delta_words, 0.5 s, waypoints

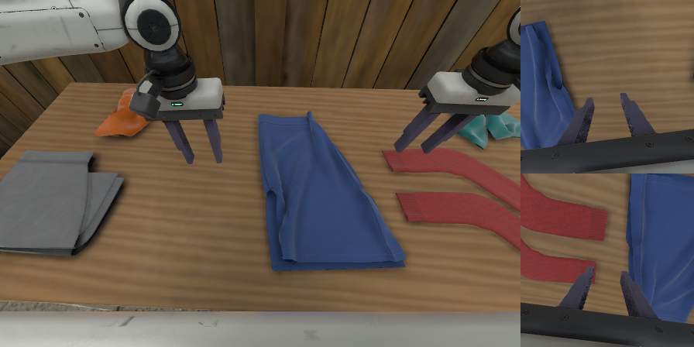R 341 367 337, -5 99 9, -100 -5 0, 52. L -120 368 308, 5 100 0, -100 5 0, 52. Base. Head 0 55. Camera 1266, 0 81 58, 100 0 0

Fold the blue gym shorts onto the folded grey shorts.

R left 70 down 45 near 3 tipnear 5 ccw 2 tipleft 3 open 3 L right 117 down 45 away 21 ccw 2 tipright 3 open 4 B500500500
